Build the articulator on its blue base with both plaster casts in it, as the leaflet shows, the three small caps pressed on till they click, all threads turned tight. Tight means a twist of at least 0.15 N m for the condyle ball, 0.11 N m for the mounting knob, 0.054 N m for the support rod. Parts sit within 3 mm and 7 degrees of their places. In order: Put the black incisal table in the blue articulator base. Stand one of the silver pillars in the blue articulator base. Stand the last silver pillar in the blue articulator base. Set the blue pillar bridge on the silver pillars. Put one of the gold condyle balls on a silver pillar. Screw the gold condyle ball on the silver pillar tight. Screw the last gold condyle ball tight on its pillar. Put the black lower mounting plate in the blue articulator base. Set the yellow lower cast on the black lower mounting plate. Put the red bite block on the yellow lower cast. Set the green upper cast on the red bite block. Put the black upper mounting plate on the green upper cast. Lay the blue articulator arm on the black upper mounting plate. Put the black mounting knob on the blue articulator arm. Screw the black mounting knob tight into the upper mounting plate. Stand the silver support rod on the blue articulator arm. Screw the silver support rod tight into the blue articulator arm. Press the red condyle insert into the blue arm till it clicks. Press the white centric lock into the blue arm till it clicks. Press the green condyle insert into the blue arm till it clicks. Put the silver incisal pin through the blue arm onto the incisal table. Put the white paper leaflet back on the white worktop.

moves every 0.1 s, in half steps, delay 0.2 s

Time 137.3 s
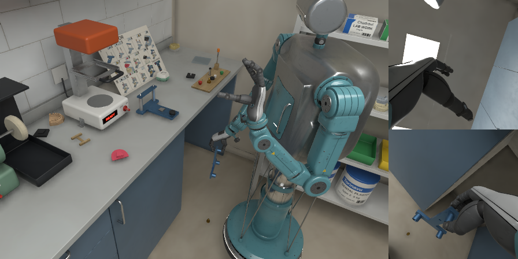C537 R546759547506600498403507525025t515526624i524566626m507566625e605670592 L533591432415447500448584487096t515512623i521394624m504394625e616681424

R499538498500500500500e518546487 L497540499e499540498
R500546500e519550484 L500548500e504542500
R500550500e516550484 L500552500e507542500
R503546501e513546487 L500546500e503542501
R500540500e511544491 L500540500e500542500
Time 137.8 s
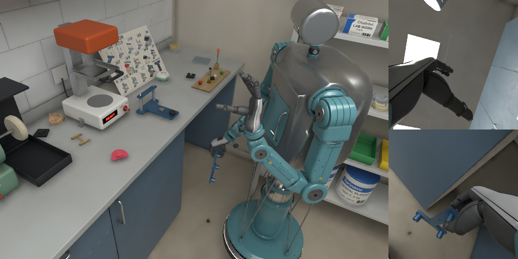C537 R547770547507600498403507525025t515526624i524566626m507566625e610682588 L532603431415447500448584487096t515512623i521394624m504394625e616691424

R500540500e509542492 L500540500e500542500
R500540500e508542493 L497542499e502540499
R502538499e508540493 L497540499499500498500e500540500
R500540500502500499500e508542490 L498542501e502540499
R500540500e507542491 L497544499502500499500e500540500
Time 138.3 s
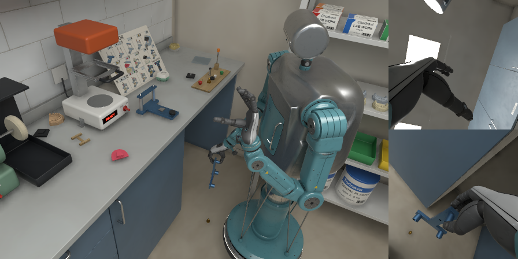C537 R547782547507600498403507525025t515526624i524566626m507566625e612694586 L532614431415448500448585487096t515512623i521394624m504394625e616702424

R500536500500500500500e509540495 L492544498501500497500e497540499
R502538499e509540492 L487550498500500496500e497540499
R500540500e508540493 L486552499e497540499
R500540500e507540491 L484556500500500496500e498540501
R500538500e507540491 L484552500501500495500e497540499
